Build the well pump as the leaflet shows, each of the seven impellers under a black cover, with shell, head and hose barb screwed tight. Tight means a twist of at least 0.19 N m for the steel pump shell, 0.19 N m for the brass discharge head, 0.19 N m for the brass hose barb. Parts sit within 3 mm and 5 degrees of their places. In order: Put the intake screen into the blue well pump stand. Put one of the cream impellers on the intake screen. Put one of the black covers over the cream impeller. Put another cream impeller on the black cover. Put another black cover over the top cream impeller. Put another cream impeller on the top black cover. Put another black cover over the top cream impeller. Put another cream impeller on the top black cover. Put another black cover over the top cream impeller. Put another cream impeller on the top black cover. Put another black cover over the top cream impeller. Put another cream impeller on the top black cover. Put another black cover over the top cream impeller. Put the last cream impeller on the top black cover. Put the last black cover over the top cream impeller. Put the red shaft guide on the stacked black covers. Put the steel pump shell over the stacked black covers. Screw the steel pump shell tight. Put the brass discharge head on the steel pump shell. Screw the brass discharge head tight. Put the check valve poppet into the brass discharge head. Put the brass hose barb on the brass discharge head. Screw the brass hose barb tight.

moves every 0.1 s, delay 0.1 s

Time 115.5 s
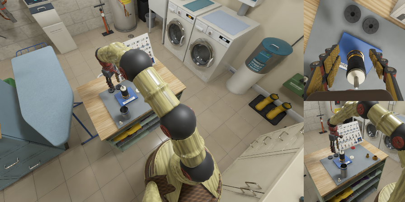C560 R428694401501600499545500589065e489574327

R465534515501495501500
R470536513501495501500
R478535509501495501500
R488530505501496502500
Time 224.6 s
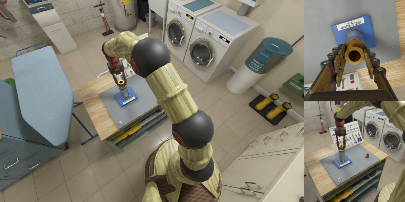C560 R446678392500600499406500466040e501559318

R501499499500508500500
R501499499500518500500
R501499499500533500500
R501499499500546500500
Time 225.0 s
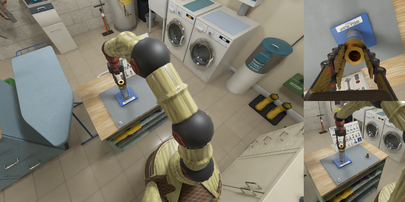C560 R445678393500600499403500477040e501559318

R501499499500552500500
R501499499500553500500
R501499499500553500500
R501499499500554500500
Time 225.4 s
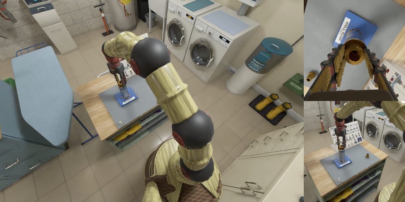C560 R445678393500600499416500554040e500559318

R501499499500554500500
R501499499500554500500
R501499499500553500500
R501499499500553500500
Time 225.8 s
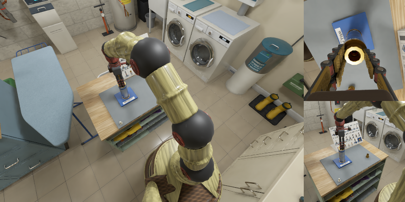C560 R445678393500600500478500598040e500559318

R501499499500554500500
R501499500500554500500
R501499500500554500500
R501499500500553500500
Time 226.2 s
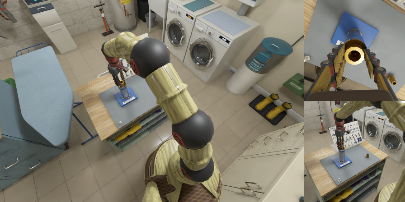C560 R445678392500600500544500590040e500559318

R501499500500553501500
R501499500500554501500
R501499500500554501500
R501498500500554501500
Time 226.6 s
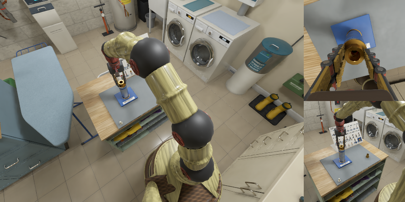C560 R445678393501600499597500524040e500559318

R501498500500553501500
R502498500500552501500
R502498500500546500500
R502498500500539500500
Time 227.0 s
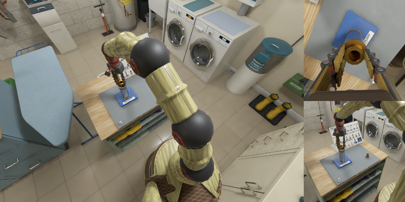C560 R445678392501600499587499451040e500559318

R502498500500535500500
R502498500500534500500
R502498500500533500500
R502498499500533500500
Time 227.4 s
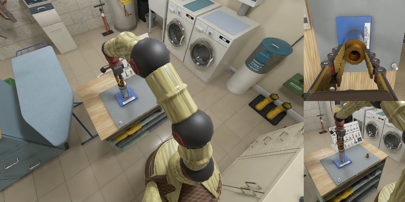C560 R445678393500600499552499415040e500559318

R502498499500534500500
R502498499500532500500
R502498499500520500500
hold
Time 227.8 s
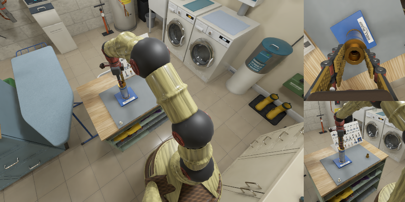C560 R445678392500600499509499400040e501559318

hold
hold
R502498499500507500500
R502498499500512500500
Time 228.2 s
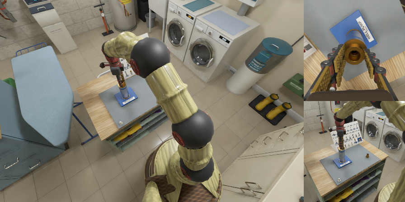C560 R446678392500600499506499400040e501559318

R502498499500510500500
hold
hold
R502498499500506500500
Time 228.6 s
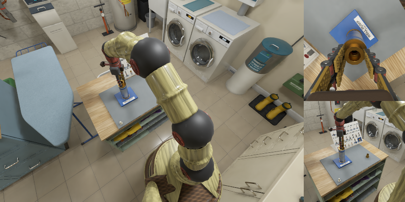C560 R446678392500600499494499400040e501559318

R502498499500512500500
R502498499500510500500
hold
hold
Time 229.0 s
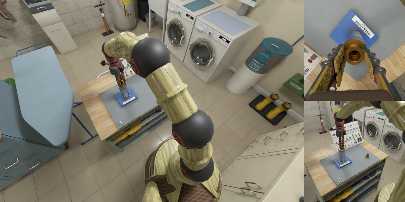C560 R446678392500600499482499402040e501559318

R502498499500506500500
R502498499500512500500
R502498499500509500500
hold
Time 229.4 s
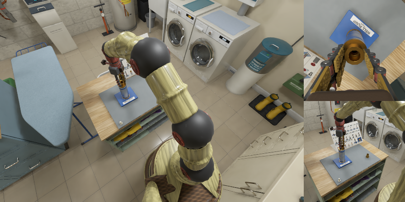C560 R446678392500600499471499404040e501559318

hold
R502498499500507500500
R502498499500513500500
R502498499500510500500
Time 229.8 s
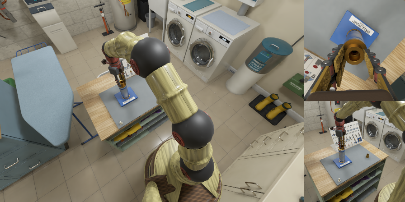C560 R446678392500600499464499407040e501559318

hold
hold
R502498499500515500500
R502498499500528500514
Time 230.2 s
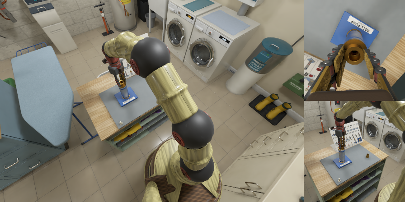C560 R446678392500600499457499410040e501559318

R502498499500522500500
hold
R502498499500501500500
hold
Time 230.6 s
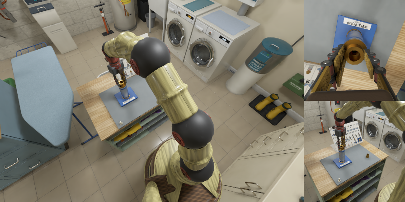C560 R446678392500600499435499424040e501559318

hold
hold
hold
hold
hold
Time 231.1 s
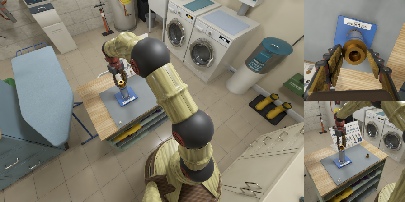C560 R446678392500600499436499424054e501559318

R501498499500492500500
R501498499500482500500
R501498499500466500500
R501498499501452500500
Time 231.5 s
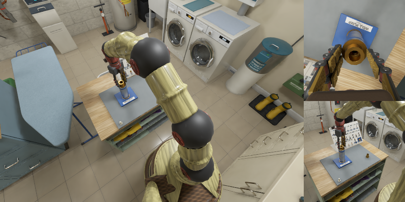C560 R445678392500600499450499413054e500559318

R501498499501445500500
R502498499500443500500
R502498499499443500500
R502498499500443500500
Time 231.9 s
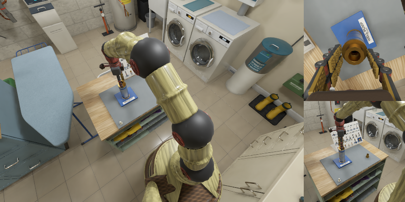C560 R446678392500600499527499404054e500559318

R501498499500443500500
R501498499500443500500
R501498499500443500500
R501498499500443500500
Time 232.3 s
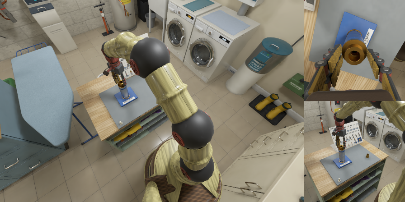C560 R445678392501600499589499454054e500559318

R502498499500443500500
R502498499500446500500
R502498499500466500500
R501498499500487500500
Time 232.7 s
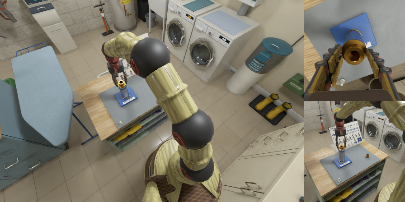C560 R446678392500600499595500530054e500559317

hold
R501498499500500500476
hold
hold
hold
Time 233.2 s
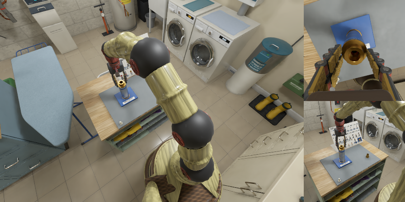C560 R446678392501600499594500534054e500559318

hold
hold
hold
hold
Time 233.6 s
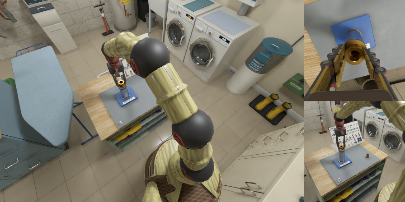C560 R445678392501600499594500534040e500559318

hold
hold
hold
hold
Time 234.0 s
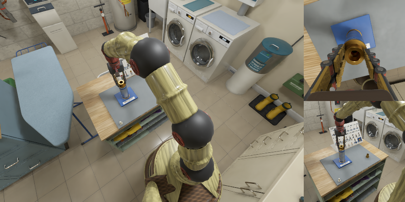C560 R446678392501600499594500534040e500559318

hold
hold
R502499499
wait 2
R502500499500508501500
R502500499500518501500
R502500499500534500500
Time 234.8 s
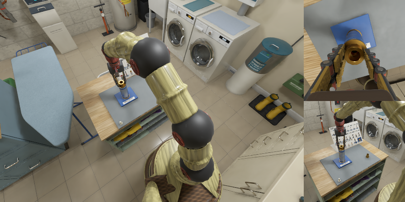C560 R446678393500600499596500527040e500559318

R502500500500549500500
R502500499500556500500
R502500499500558500500
R502500499500558500500
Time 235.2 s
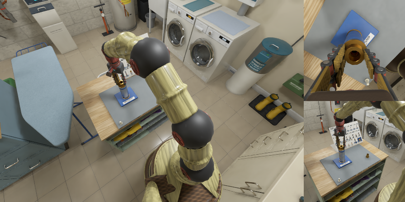C560 R446678393501600499592499460040e500559318

R502500499500556500500
R502500499500548500500
R502500499500540500500
R502500499500536500500
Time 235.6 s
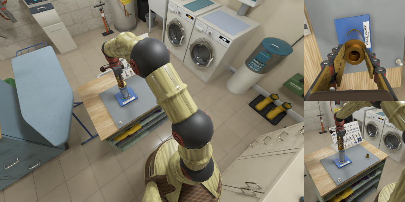C560 R446678393500600499547499412040e500559318

R502500499500535500500
R502500499500535500500
R502500499500535500500
R502500499500535500500
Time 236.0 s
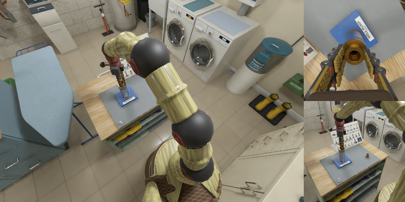C560 R445678393500600499493499400040e500559318

R502500499500533500500
R501499500501523500500
hold
R502499500
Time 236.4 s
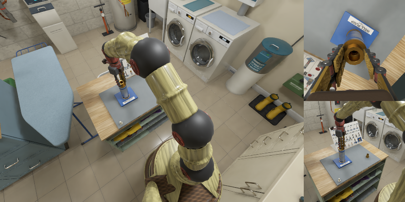C560 R446678393500600499460499409040e501559318

hold
R502499500500502500514
hold
hold
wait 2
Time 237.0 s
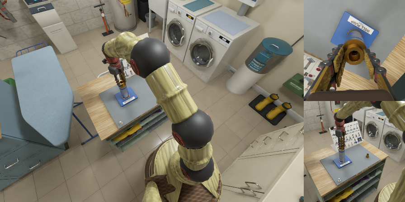C560 R446679393500600499459499409042e500559318

hold
hold
hold
hold
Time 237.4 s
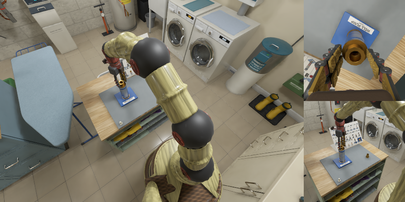C560 R446679392500600499458499409054e500559318

hold
R501493499
R501486499
R502474499
R502468495500498500472
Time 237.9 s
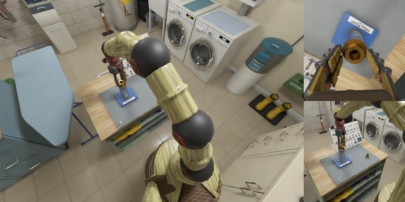C560 R446676392500600499458499409054e501558317

R501472481500482500500
R499484464500465500500
R498499453500457499500
R497510450500455499500
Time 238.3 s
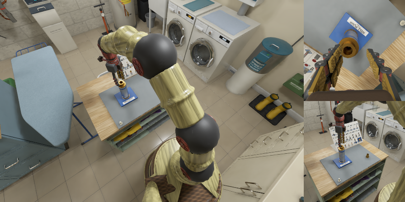C560 R445667385500600500481500402054e503551310

R498518451500455500500
R499521454499455500500
R499524455499455500500
R498526455499455500500
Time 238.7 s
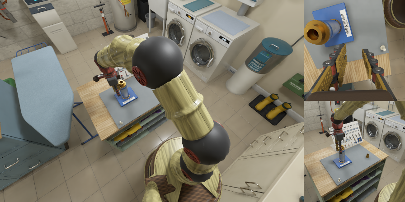C560 R444673366500600501545500411030e504547301

R499528456500455500500
R499529458500456500500
R499532460500456500500
R499534462499455500500
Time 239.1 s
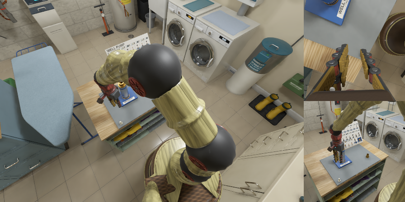C560 R443686348501600501590500456026e502547295

R499538467499455500500
R500540472500455500500
R500536481500455500500
R501528489500458500500
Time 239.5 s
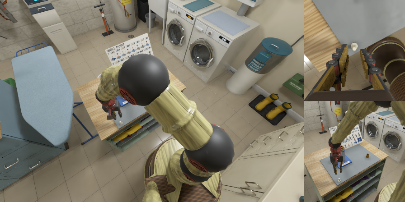C560 R442702335501600501598499519026e496552294

R501517496499473501500
R501507499
R501501500
hold
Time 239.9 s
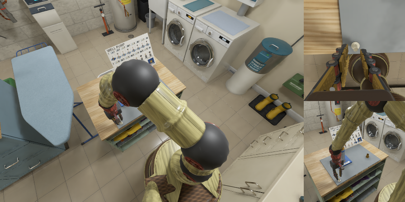C560 R442711332500600500582500557026e492557296

hold
R501498499
hold
R503502500
R504507501
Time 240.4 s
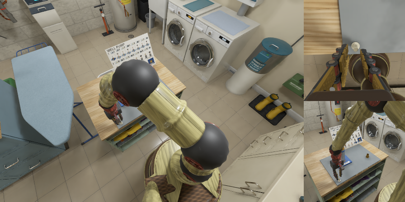C560 R442711332500600500583500556026e492557296

R504515501
R502520501
R501517499
R500508499
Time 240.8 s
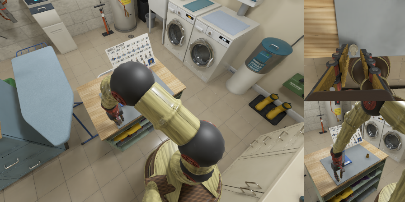C560 R442718333500600499583500556026e490560298

R501501499
hold
hold
R501498499501500500474
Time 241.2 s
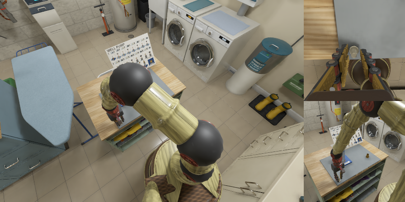C560 R442720333500600500583500556026e489562299

R501499499
hold
hold
hold
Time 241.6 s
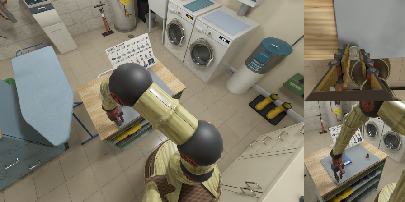C560 R442720332500600500583500556016e488562299

hold
hold
hold
hold
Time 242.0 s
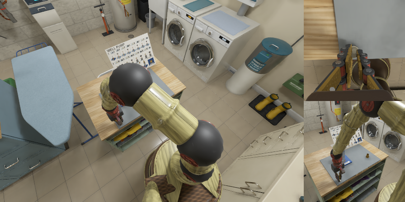C560 R442720332500600500583500556009e488562299

hold
hold
hold
R501493499
R501486501
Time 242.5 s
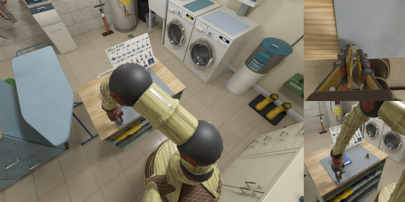C560 R442720332500600500583500556008e488562299

R502474510
R503465520
R502457529
R503456534
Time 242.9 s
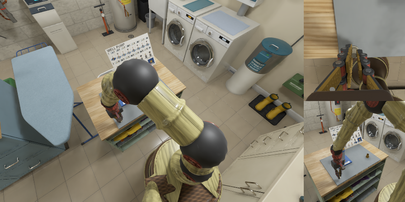C560 R443711337500600501583500556008e493557298

R503455537
R503456537
R503456537
R503457538
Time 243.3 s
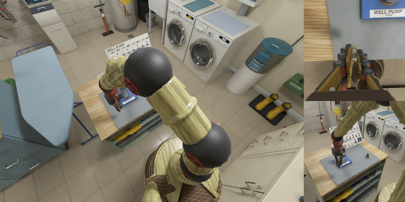C560 R443693351499600500583501556008e500551299

R503458539
R503459540
R503460541
R504462542
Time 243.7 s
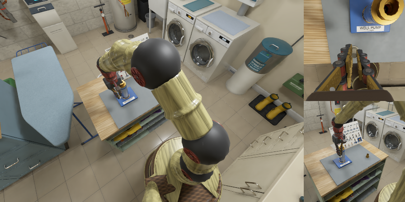C560 R444676368500600500583500556008e504548302

R504465544
R504472544
R503489536
R502507524
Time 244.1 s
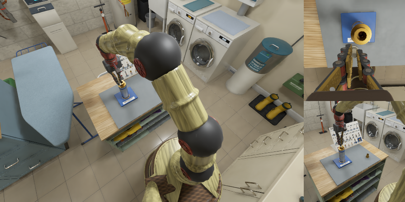C560 R445662386500600500583501556008e504550310

R501512510
R501507502
hold
hold
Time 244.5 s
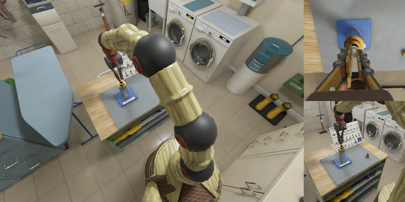C560 R446666392500600500583500556008e503554313

hold
hold
hold
hold
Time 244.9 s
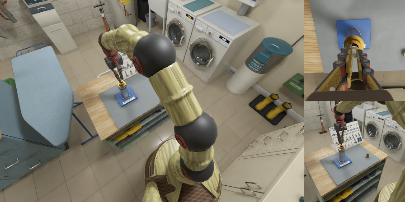C560 R446666392500600500583500556008e503554314

R502502499
R502505499
R501504499
hold
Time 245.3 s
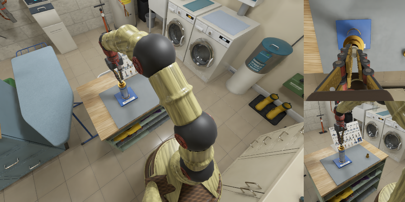C560 R446667393500600500583500556008e503554314

R501499499
R502501498
R502503499
R501504499
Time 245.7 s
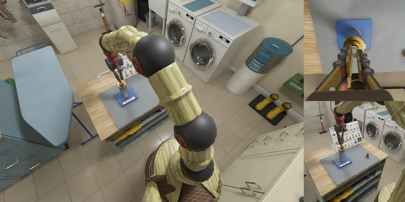C560 R446668392500600500583500556008e503555315

R501507499
R501510499
R501509499
R502505499500500500517
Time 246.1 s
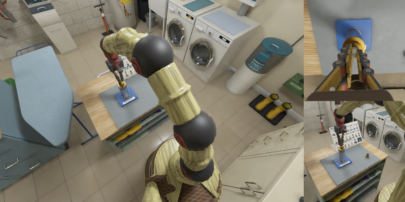C560 R446672392500600500583500556008e502556316

R502501499
hold
hold
hold
